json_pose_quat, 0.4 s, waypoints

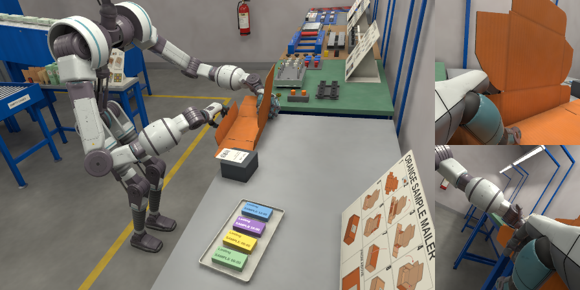R 529 123 830, 15 53 -83, 32 77 55, 41, tips 22 27 153, 30 89 154, 6 87 155. L 741 224 826, 4 -74 -67, -92 23 -32, 35, tips 29 -32 152, 29 -87 155, 6 -88 154. Base. Camera 1089 -1250 1565, -34 79 -51, 93 34 -10
{"right": {"position": [0.529, 0.123, 0.830], "rotation": [0.025, 0.175, 0.941, 0.289], "gripper": 0.041, "thumb": [0.022, 0.027, 0.153], "index": [0.030, 0.089, 0.154], "middle": [0.006, 0.087, 0.155]}, "left": {"position": [0.741, 0.224, 0.826], "rotation": [0.208, 0.511, -0.757, 0.350], "gripper": 0.035, "thumb": [0.029, -0.032, 0.152], "index": [0.029, -0.087, 0.155], "middle": [0.006, -0.088, 0.154]}, "base": [0.000, 0.000, 0.000]}

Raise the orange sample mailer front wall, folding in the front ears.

{"right": {"position": [0.585, 0.124, 0.861], "rotation": [-0.052, 0.238, 0.963, 0.116], "gripper": 0.043, "thumb": [0.021, 0.026, 0.153], "middle": [0.005, 0.091, 0.155]}, "left": {"position": [0.739, 0.219, 0.816], "rotation": [0.208, 0.502, -0.746, 0.385], "gripper": 0.040, "thumb": [0.021, -0.025, 0.153], "index": [0.030, -0.086, 0.155], "middle": [0.006, -0.087, 0.155]}}
